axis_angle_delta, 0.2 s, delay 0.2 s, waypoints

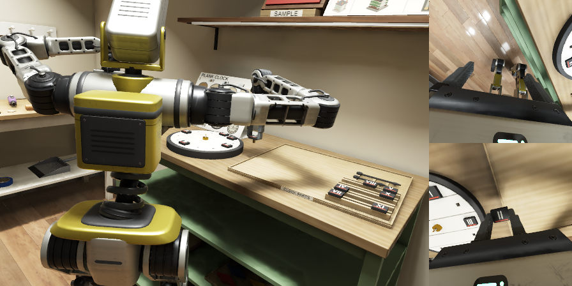R 356 -370 99, -1 0 -100, -67 -75 0, 35. L 360 162 171, 0 0 -100, 0 -100 0, 110. Base. Camera -744 -204 388, 96 -2 -29, 1 -100 8

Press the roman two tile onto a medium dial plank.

right position: 8.0 5.5 -0.1; rotation: 0.00 -0.12 0.99 3.3; gripper: 0.0
left position: 0.0 0.0 0.1; rotation: -0.77 0.63 0.08 0.1
base: 0.0 0.0 0.0
